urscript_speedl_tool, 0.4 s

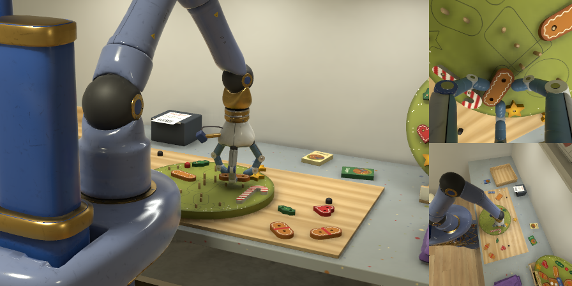R 61 602 1617, 0 100 0, 18 0 98, 40, tips 0 -28 133, 24 14 132, -24 14 132. Base. Camera 650, 0 30 95, 100 -2 0

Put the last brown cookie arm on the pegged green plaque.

speedl(in_tool([-0.003, -0.008, 0.017, 0.00, 0.00, 0.04]), a=5)
rq_move(189)
set_thumb([0.000, 0.000, 0.000])
set_index([0.000, 0.000, 0.000])
set_middle([0.001, 0.003, 0.002])
set_base([0.000, 0.000, 0.000])
